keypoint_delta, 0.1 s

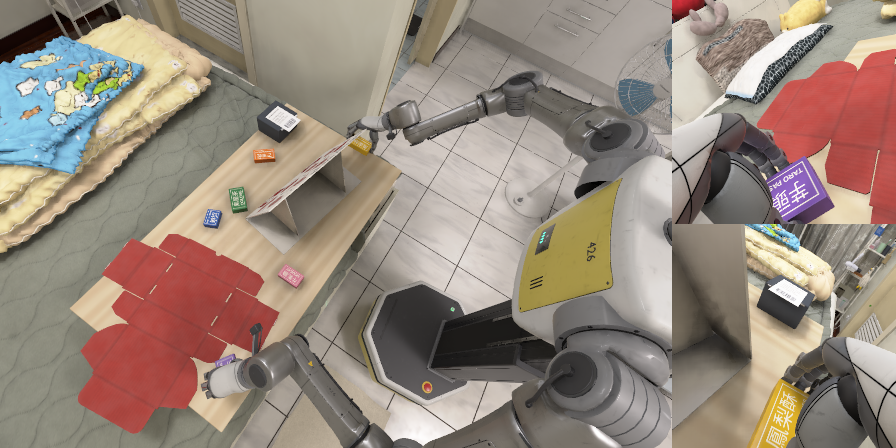R 201 961 801, -11 99 -11, -85 -3 52, 81, tips 11 3 134, 25 100 136, 6 100 135, -11 100 131. L -182 943 3, -8 99 10, 92 4 40, 46, tips 14 -21 134, 24 -83 135, 7 -83 135, -11 -83 132. Base. Camera 1140, 10 90 43, 99 -11 0

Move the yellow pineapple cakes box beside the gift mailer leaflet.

R537497463490498507512500487t501515501i500492501m500496500r500497500 L524489545499498486518500523t501486498i499506499m500504499r500501500 B500500500
